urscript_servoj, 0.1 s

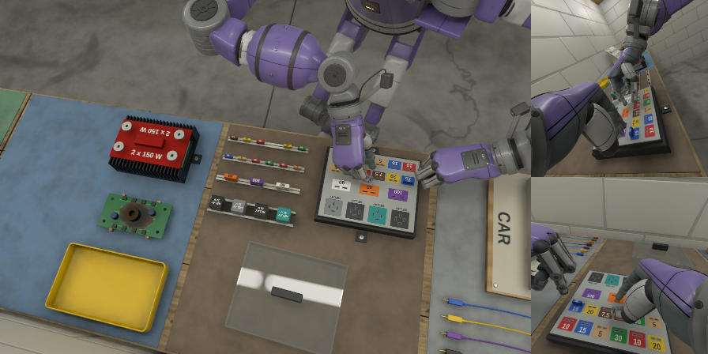R joints 121 8 -89 108 -132 66 -76, 453 210 65, -11 48 -87, 97 24 1, 5, tips 15 32 124, 16 61 126, 6 44 67, -10 42 61. L joints 133 102 -100 118 132 -50 -49, 415 306 82, 15 -32 -94, -61 72 -34, 0, tips 21 -44 81, 17 -48 124, 6 -43 74, -10 -40 66. Torso joints 324. Base. Camera 800 256 827, -27 -28 -92, -54 84 -9
servoj([2.1042, 0.1456, -1.5512, 1.8882, -2.3004, 1.1440, -1.3197]) # right
rq_move(242) # right
set_thumb([0.015, 0.032, 0.124]) # right
set_index([0.016, 0.061, 0.126]) # right
set_middle([0.006, 0.044, 0.067]) # right
set_ring([-0.010, 0.042, 0.061]) # right
servoj([2.3224, 1.7768, -1.7371, 2.0557, 2.2980, -0.8693, -0.8590]) # left
rq_move(255) # left
set_thumb([0.021, -0.044, 0.081]) # left
set_index([0.017, -0.048, 0.124]) # left
set_middle([0.006, -0.043, 0.074]) # left
set_ring([-0.010, -0.040, 0.066]) # left
set_torso([0.324])
set_base([0.000, 0.000, 0.0000])

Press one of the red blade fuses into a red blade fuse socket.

servoj([2.0989, 0.3203, -1.5514, 1.9802, -2.2910, 1.0899, -1.3900]) # right
rq_move(240) # right
set_thumb([0.015, 0.033, 0.124]) # right
set_index([0.016, 0.061, 0.125]) # right
set_middle([0.006, 0.044, 0.069]) # right
set_ring([-0.010, 0.041, 0.066]) # right
servoj([2.3242, 1.8018, -1.7214, 2.0721, 2.2975, -0.8886, -0.8512]) # left
set_index([0.017, -0.048, 0.125]) # left
set_base([0.000, 0.000, -0.0001])
